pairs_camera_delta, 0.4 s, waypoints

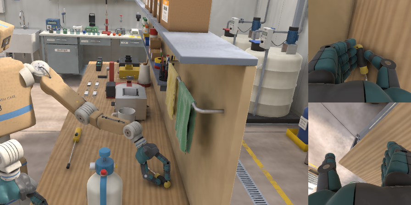R -488 409 1032, -6 93 37, 63 -25 73, 156, tips 0 -96 181, 43 93 184, 14 93 184, -14 93 184, -43 93 184. L 36 360 1401, 53 84 -9, -85 52 -12, 23, tips 0 28 181, 43 -21 184, 14 -21 184, -14 -21 184, -43 -21 184. Camera 895, 6 -93 -38

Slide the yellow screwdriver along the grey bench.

R: rotation rx=+0.0 ry=+0.0 rz=-0.1 | L: position x=-2 y=+0 z=+2 rotation rx=+0.0 ry=+0.1 rz=+0.4 grip=-16 thumb thumb_x=+0 thumb_y=-3 thumb_z=-1 index index_x=+0 index_y=+6 index_z=-1 middle middle_x=+0 middle_y=+6 middle_z=-1 ring ring_x=+0 ring_y=+0 ring_z=-1 little little_x=+0 little_y=+6 little_z=-1
